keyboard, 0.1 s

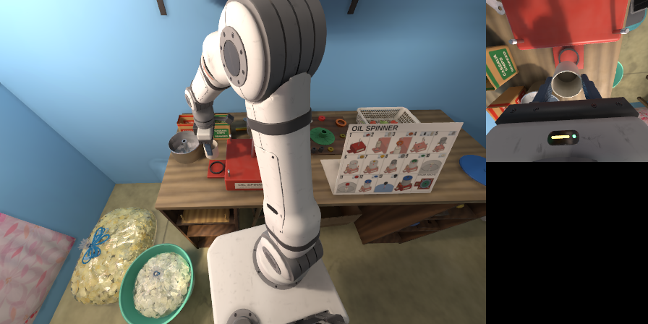R -131 528 477, 0 100 0, 1 0 -100, 55. Base. Camera 689, 0 80 60, 100 0 0

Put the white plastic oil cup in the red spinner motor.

> d3 f14 s3 e1 x2
